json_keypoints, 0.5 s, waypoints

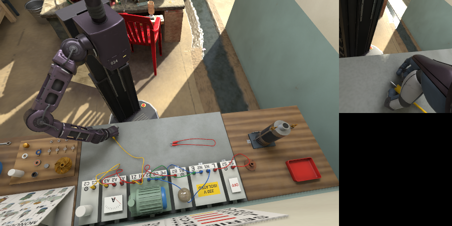R 242 -247 -1, -12 -13 -98, -10 99 -12, 21, tips 13 15 90, 14 61 91, 5 36 60, -8 35 51, -18 33 47. Base. Camera 738 -250 1026, -32 33 -89, 67 74 3
{"arm": {"points": [257.1, -231.5, 117.3, 244.2, -267.5, 1.7, 240.3, -227.2, -3.2], "thumb": [13.1, 15.3, 90.1], "index": [13.9, 61.1, 90.9], "middle": [5.4, 36.2, 59.8], "ring": [-8.2, 35.3, 51.3], "little": [-18.3, 33.3, 46.6]}, "base": [0.0, 0.0, 0.000]}

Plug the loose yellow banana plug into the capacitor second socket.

{"arm": {"points": [256.4, -231.7, 122.3, 243.6, -268.4, 6.9, 239.6, -226.9, 1.8], "thumb": [13.2, 15.8, 90.3], "index": [13.4, 65.3, 91.7], "middle": [5.4, 36.2, 62.5], "ring": [-8.2, 35.2, 54.4], "little": [-17.6, 32.9, 49.0]}}
